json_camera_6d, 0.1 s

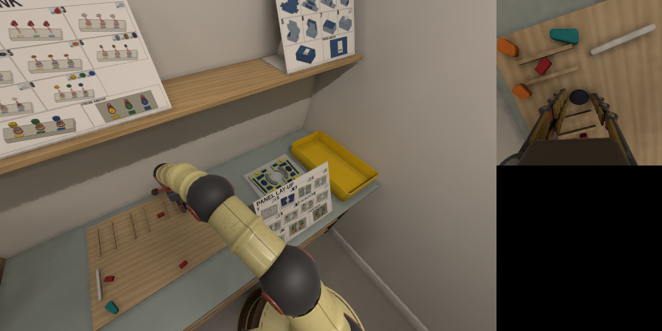R -347 209 949, -1 64 77, 32 73 -60, 53. Base. Camera 903, 1 -64 -77
{"arm": {"position": [-0.347, 0.209, 0.949], "rotation": [0.948, -0.240, 0.209, 0.318, 0.730, -0.605], "gripper": 0.053}, "base": [0.000, 0.000, 0.000]}

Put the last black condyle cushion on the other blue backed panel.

{"arm": {"position": [-0.347, 0.211, 0.950], "rotation": [0.948, -0.240, 0.209, 0.318, 0.731, -0.604], "gripper": 0.053}, "base": [0.000, 0.000, 0.000]}
